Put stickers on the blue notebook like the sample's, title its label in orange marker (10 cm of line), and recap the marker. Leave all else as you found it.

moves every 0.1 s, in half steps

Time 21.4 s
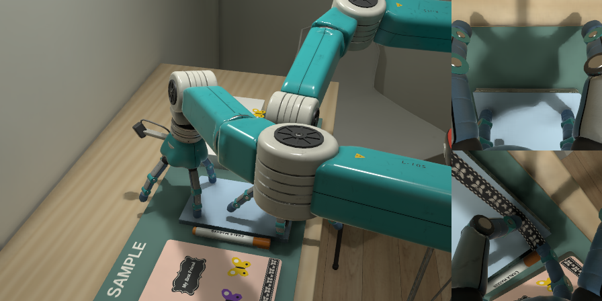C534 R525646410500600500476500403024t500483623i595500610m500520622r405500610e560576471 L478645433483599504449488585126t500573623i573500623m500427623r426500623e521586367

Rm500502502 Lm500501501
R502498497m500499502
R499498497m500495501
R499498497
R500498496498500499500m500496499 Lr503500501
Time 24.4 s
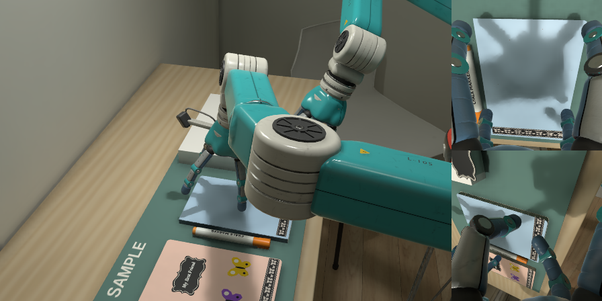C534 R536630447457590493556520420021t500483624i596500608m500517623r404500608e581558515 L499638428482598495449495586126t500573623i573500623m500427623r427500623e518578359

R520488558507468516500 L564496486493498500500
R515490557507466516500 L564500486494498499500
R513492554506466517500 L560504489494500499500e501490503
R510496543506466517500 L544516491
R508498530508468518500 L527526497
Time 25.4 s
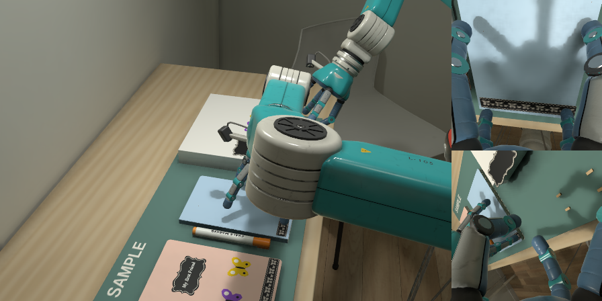C534 R541629467441576473580550467021t500483624i596500608m500517623r404500608e611562538 L516644425483598490448500586126t500573623i573500623m500427623r428500624e518578359

R501502526506468517500 L500488496
R504502525508468518500 L497486482r499500499
R504502525508466518500 L494494471
R502502524506466517500e525482501 L495506476
R500502523507468516500 L499514490
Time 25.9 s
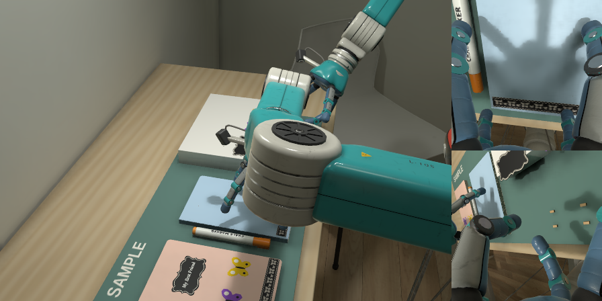C534 R541630474441568457576565498021t500483624i596500608m500517623r404500608e620561541 L515643421483598490448500586126t500573623i573500623m500427623r427500623e517578355

R502502517506474513500 L501510498
R502502508502480508500 Lr500500501
R500502507500484507500e471438462 Lr500500501
R496498514504488509500e469434459
R498498515505488507500e479456469
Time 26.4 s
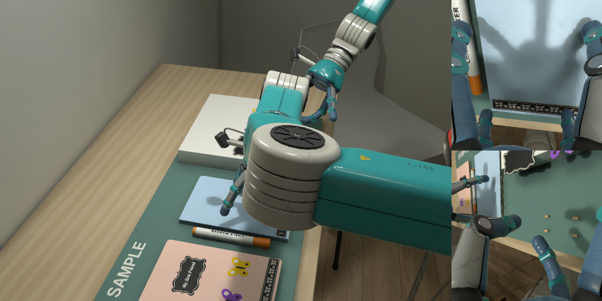C534 R540631478443564448568572514021t500483624i596500608m500517623r404500608e616548534 L515644420483598490448500586126t500573623i573500623m500427623r427500623e517578355

R500500516506482510500e489484487 L503498499
R501502519506476513500e497504501 L501490498
R500504521505470515500e499510506 L498486487
R500506521507468516500t500502500m500499500e496514507 L496490472
R496506523507466516500t500503499m500497499e494522510 L495500474
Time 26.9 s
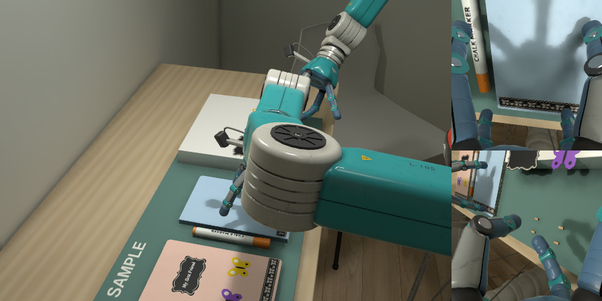C534 R540632483449560439553578532021t500483624i596500608m500517623r404500608e615547533 L514643418483598489448500586126t500573623i573500623m500427623r427500623e517577352

R491506527506466517500t500508496i498500501m500490495r502500501e495528513 L497512485
R487510534506468517500t500504498i499500500m500496498r501500500e490532513 L500514496
R481512533508468518500t500508496i498500501m500490495r502500501e489538515
R477512531508466518500t500510495i495500504m500486492r505500504e485544514 L503500499r501500500
R479514532506468517500t500511494i496500504m500484491r504500504e481548512 L503490499
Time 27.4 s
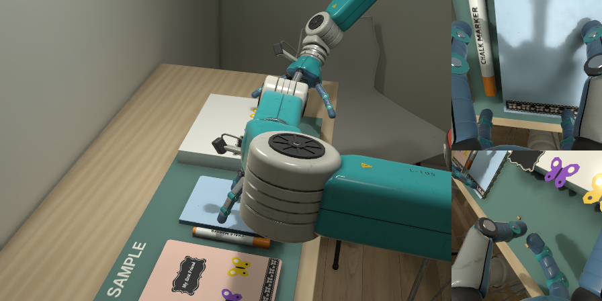C534 R536635491460557428527582551000t500493619i594500610m500506618r406500610e612557537 L514644416483598490448500586126t500573623i573500623m500427623r427500623e516578350

R478514534505474515500t500495503i502500499m500505504r498500499e481546509 L500486488
R478516538504480509500t500492505i504500497m500510507r496500497e482546508 L495490474
R477520544503488506500m500510506e484546507 L494502471
R475524550i502500498r498500498 L497514485
R482518538 L502512497
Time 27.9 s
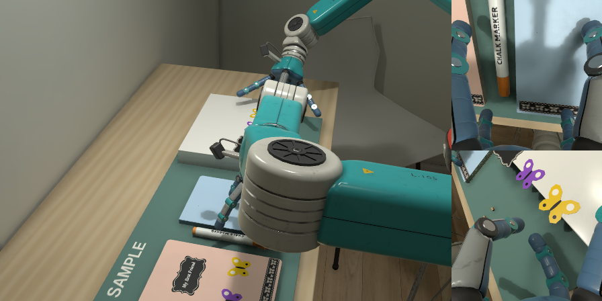C534 R529641502467557425512582557013t500487623i596500609m500513623r404500609e606569538 L513644411482598490448500586126t500573623i573500623m500427623r428500623e516577346

R493506517
Ri502500498r498500498
R502498501 L503506499r499500500
hold
R496498500
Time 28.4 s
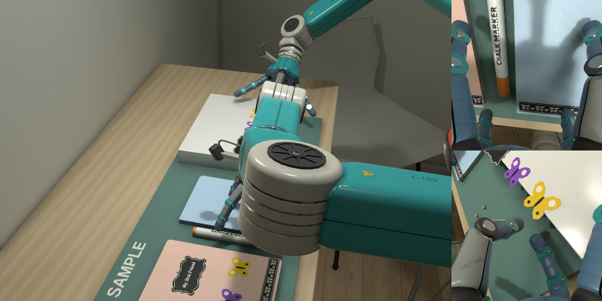C534 R528642504467557425512582556014t500487623i595500610m500514623r405500610e605570538 L513644411483598490448500586126t500573623i573500623m500427623r428500623e516577345

R487502499
R480504498 L503500499
R479504497 L503490499
R484498495 L500486488
R495490497t500501500i502500498m500499500r498500498 L496490475
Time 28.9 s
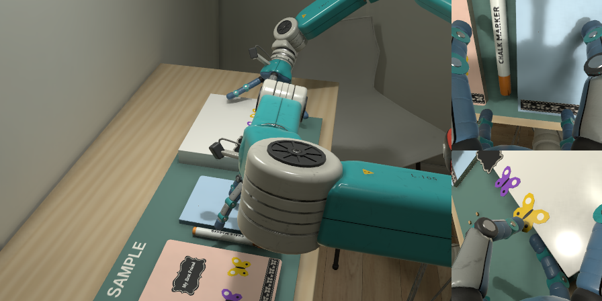C534 R524643504467557425512582556014t500487623i595500610m500514623r405500610e601572537 L512643410483598490448500586126t500573623i573500623m500427623r427500623e516577345

R500490496t500506500m500495500 L495500474
L497512485
Rt500506500m500495500 L500512496
Rt500506500i502500498m500494500r498500498 L503508499r501500500
Rt500505500m500494500 L503500499
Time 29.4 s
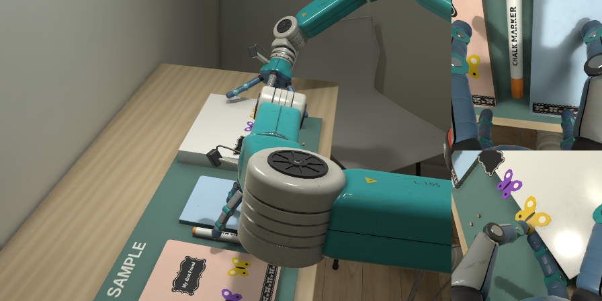C534 R524642504467557425512582556003t500494624i594500610m500510624r406500610e601572537 L511644407483598490448500586126t500573623i573500623m500427623r427500623e516577341

Rt500503499m500497499 L502492497
Rt500505497i501500499m500492495r499500499 L498488487
Rt500510492i499500501m500484489r501500501 L495490474
Rt500515489i496500503m500478484r504500503 L497500473
Ri495500504m500480485r505500504 L499512486
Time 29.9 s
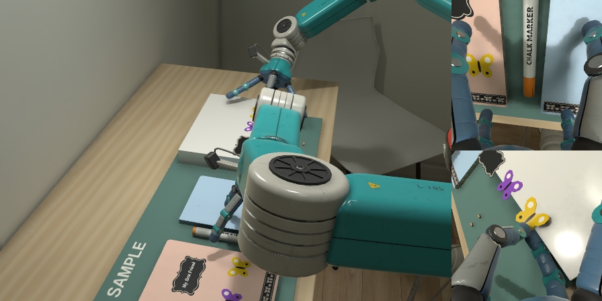C534 R523642503467557425512582556000t500497622i592500612m500506622r408500612e601572537 L511643402482598489448500586126t500573623i573500623m500427623r427500623e516576337

Ri494500504m500480486r506500504 L500512496
Ri495500504m500481487r505500504
Ri494500504r506500504
Ri494500504r506500504
Ri497500502r503500502
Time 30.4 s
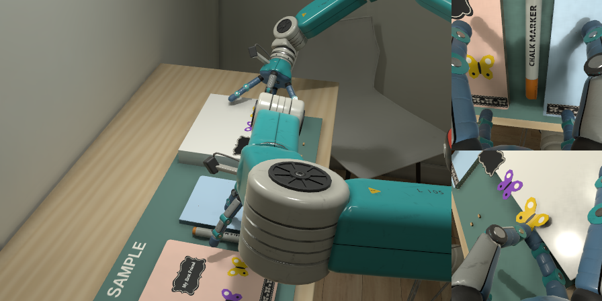C534 R524642503467557425512582556000t500497622i584500618m500505622r416500618e601572537 L510644402483598490448500586126t500573623i573500623m500427623r427500623e516577336

R500496500i498500501r502500501 Lr501500501
R501492498
R500488496 L503498499
R500484496i498500501r502500501 L501490498r502500501
R501482498 L499486490
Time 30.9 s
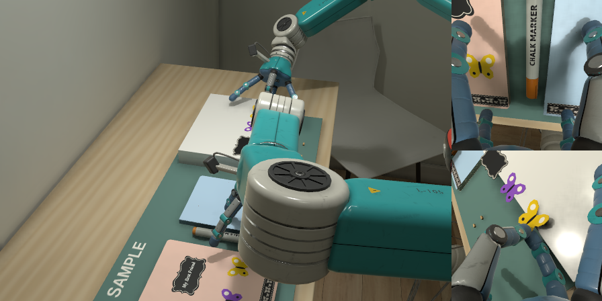C534 R523641503467557425512582556000t500497622i582500619m500505622r418500619e602571537 L510644402483598490448500586126t500573623i573500623m500427623r427500623e516577336

R501480498i497500501r503500501 L495490476
R500474488 L496500475r500500499
R500466477501500498500i497500501r503500501 L497512485
R499470451506500497500i496500502r504500502e494464487 L500512496r499500499
R496484416512500495500e482454476 L501508498r499500500
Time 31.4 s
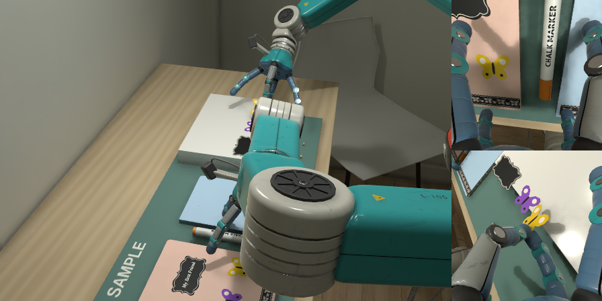C534 R523635499467558425513581557000t500497622i578500620m500505622r422500620e602565535 L509644398483598490448500586126t500573623i573500623m500427623r428500623e516577332

R495494393516500496500e471454467 L501500498
R496496389516500496500e464452458 L501486498
R497496390516500496500e458454450 L486476520r499500500
R497494390517500494500 L460474553
R496496391516502493500 L442480575
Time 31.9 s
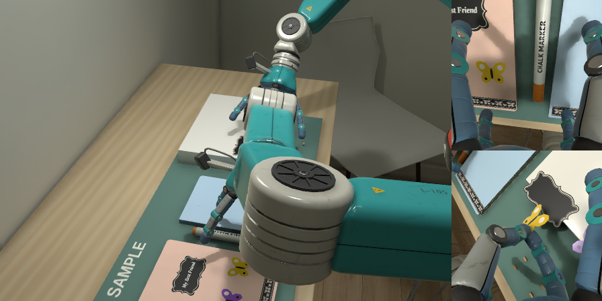C534 R522634468471571436516570570000t500497622i575500622m500505622r425500622e592553523 L505641403483598489448500586126t500573623i573500623m500427623r427500623e516576337

R496498391516502496500 L436480581r501500500
R498504397514500496500 L456484560
R500508405509500496500 L482490527
R502516413
R503522420502500501500
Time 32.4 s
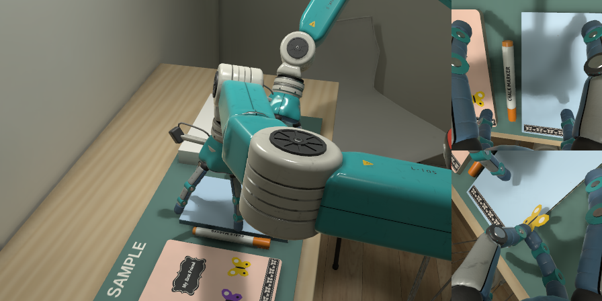C534 R521636444473578443519562576000t500497622i575500622m500505622r425500622e579546502 L496638415483598489448501586126t500573623i573500623m500427623r428500623e516576350

R503520444
R502508473
hold
hold
R502508497
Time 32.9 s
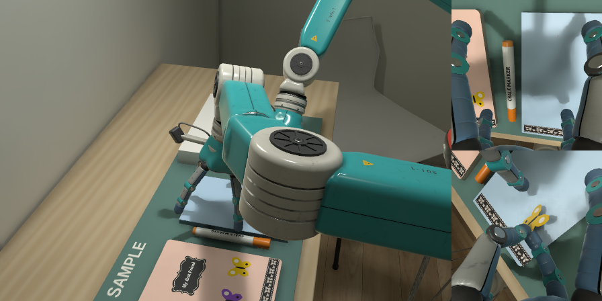C534 R521640434473578444519562576000t500497622i575500622m500505622r425500622e576547498 L496638415482598489448500586126t500573623i573500623m500427623r428500623e516576349

R502518492501500503500 L504498500
R503522495 L509502508
R503522499 L517504515
R503518502 L520508521
R502514501 L518512520
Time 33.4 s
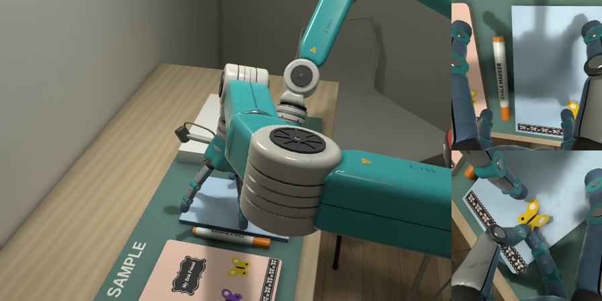C534 R521646433472578444518562576000t500497622i575500622m500505622r425500622e573552498 L498640418482598489448500586126t500573623i573500623m500427623r428500623e517577352

R502506501t500514490m500482488 L513516514
Rt500511493m500486492 L509518508
Rt500504498m500495498 L505516503
Rt500499500m500501500 L503514499
R501496498503500499500t500498500m500502500 L501508498
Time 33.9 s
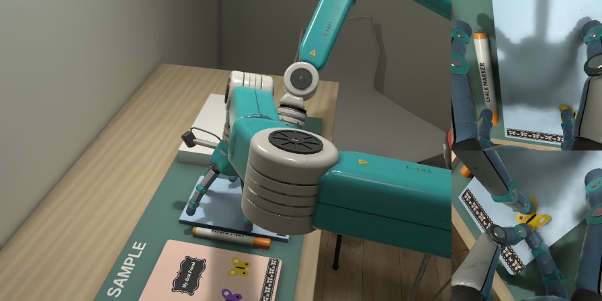C534 R521647433472578444518562576000t500497622i575500622m500506622r425500622e573553498 L500644420483598489448500586126t500573623i573500623m500427623r428500623e517580354

R501496498504500500500t500497499m500503499
R501494498507500500500t500496500m500504500
R501492498508500498500t500490501i510500495m500510500r490500495
R501492498511500497500i515500491m500511500r485500491 Lr500500501
R500494500511500497500t500493501i516500490m500511501r484500490
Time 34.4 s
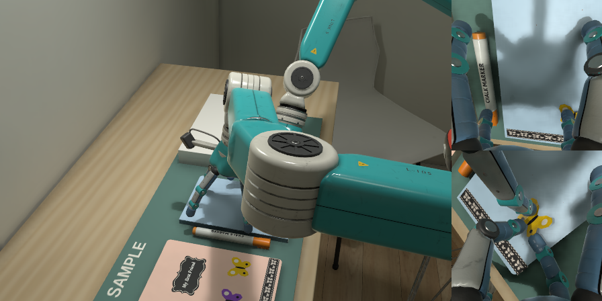C534 R521646433473582449519556580012t500487623i582500619m500513622r418500619e573548492 L500644420484598490448500586126t500573623i573500623m500427623r427500623e517580354

R502494504508500498500i513500491m500510501r487500491
R502494508t500498500
Ri505500496m500507502r495500496
hold
Lr503500501
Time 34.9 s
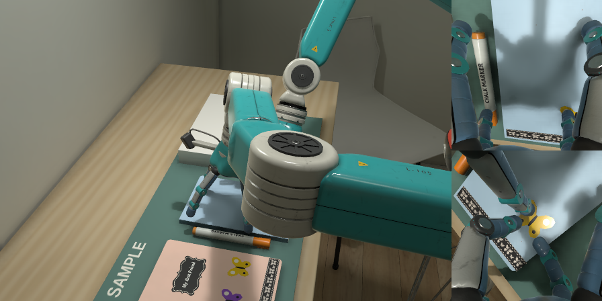C534 R521645433474584452520553582022t500484623i595500610m500519622r405500610e573546489 L500644420484598490448500586126t500573623i573500623m500427623r425500623e517580354

Ri501500499r499500499
R502500501m500504502
R503500506503500499500 Lr504500501
R505498512i501500499m500504503r499500499
R507492520499500502500m500504503 Lr505500501
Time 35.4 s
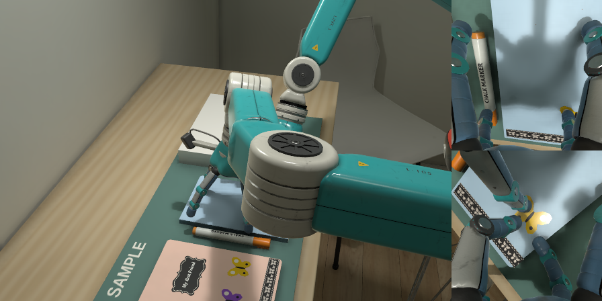C534 R522645435474584453520552583022t500484623i595500610m500519623r405500610e573545489 L500644420484598490448500585126t500573623i573500623m500427623r425500622e517580354

R510486531495500501500i502500498r498500498 Lr505500502
R513476545487500502500m500502502
R515468557481500505500t500503500m500494499r499500499e542508591 L501502498r506500503
R517472575478500506500t500504499i501500499m500490496e553524607 L501492498
R515482585478500506500t500502500m500493498 L502484501
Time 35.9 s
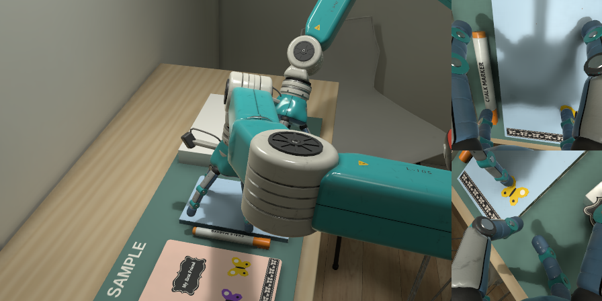C534 R525639451471576442518564574016t500486623i595500610m500516623r406500610e582548509 L500644420483598490448500586126t500573623i573500623m500427623r429500624e517580354

R514490594477498507500t500504498m500489495 L508484510
R514494599475498506500t500500501i502500498m500499501r498500498 L516492516r499500500
R513496600475500506500t500505498i501500499m500493497r499500499 L514506513r497500499
R511498597478500506500t500498501i503500497m500503502r497500497e560558563 L506514506
R503504585484498504500r497500497e538546538 L502510501r498500499
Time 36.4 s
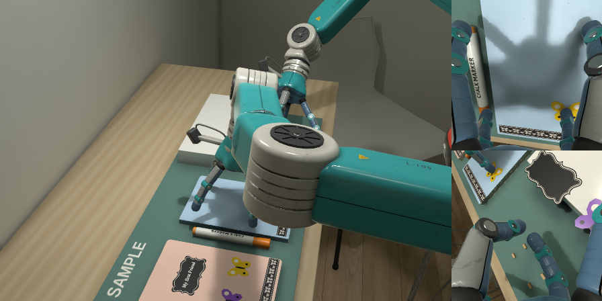C534 R528638477467560427513579559009t500489622i594500611m500510622r406500611e601563534 L502644423483598490448500586126t500573623i573500623m500427623r429500624e518580357

R494510573489498503500e518534520
R487518562495500501500 L503496499r498500499
R482520550i502500498r498500498 L503488499
R488512528 L502486501
hold
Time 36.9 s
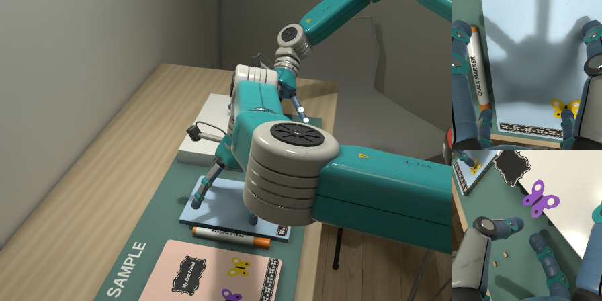C534 R525642490467557425512582557014t500486623i594500611m500513623r406500611e602571537 L502642423483598489448500586126t500573623i573500623m500427623r427500623e518579357

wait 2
Rr498500498
hold
R497498498 L501496505
R488500497 L503496515
R481502496r498500498 L503502518
